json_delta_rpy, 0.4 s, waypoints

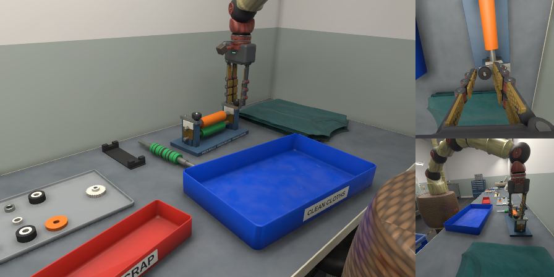R 793 -265 129, 0 0 -100, 100 7 0, 36. Base. Camera 28 470 434, 72 -58 -39, -62 -79 2

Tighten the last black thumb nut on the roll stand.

{"arm": {"position": {"x": 0.5, "y": -0.2, "z": 0.9}, "rotation": {"roll": -0.2, "pitch": 0.1, "yaw": 56.4}}, "base": {"forward": 0.6, "left": 0.3, "turn_left": 0.0}}
